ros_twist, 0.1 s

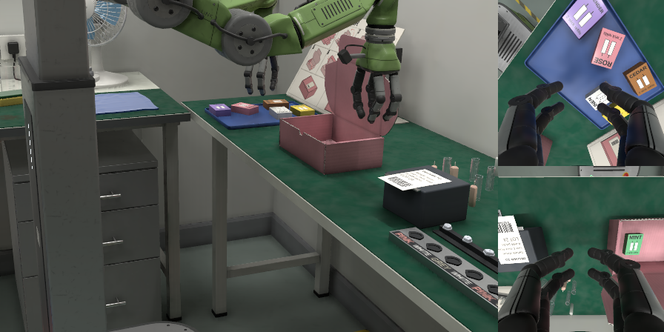R 497 -209 912, 0 0 -100, -2 100 0, 21, tips 19 -19 147, 18 18 146, -18 18 147, -18 -18 146. L 481 350 848, 0 -1 -100, 71 70 -1, 54, tips 19 35 147, 18 -35 146, -18 -35 146, -18 35 147. Base. Camera -285 -1436 1281, 36 88 -32, 93 -37 2

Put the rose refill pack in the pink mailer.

right_twist: {linear: {x: 0.000, y: 0.003, z: 0.001}, angular: {x: 0.00, y: 0.00, z: 0.00}}
right_gripper: {position: 0.021}
right_thumb: {thumb_x: 0.000, thumb_y: 0.000, thumb_z: 0.000}
right_index: {index_x: 0.000, index_y: 0.000, index_z: 0.000}
right_middle: {middle_x: 0.000, middle_y: 0.000, middle_z: 0.000}
right_ring: {ring_x: 0.000, ring_y: 0.000, ring_z: 0.000}
left_twist: {linear: {x: -0.027, y: 0.209, z: -0.067}, angular: {x: 0.00, y: 0.02, z: -0.65}}
left_gripper: {position: 0.054}
left_thumb: {thumb_x: 0.000, thumb_y: 0.000, thumb_z: 0.000}
left_index: {index_x: 0.000, index_y: 0.000, index_z: 0.000}
left_middle: {middle_x: 0.000, middle_y: 0.000, middle_z: 0.000}
left_ring: {ring_x: 0.000, ring_y: 0.000, ring_z: 0.000}
cmd_vel: {linear: {x: 0.000, y: 0.000}, angular: {z: 0.00}}
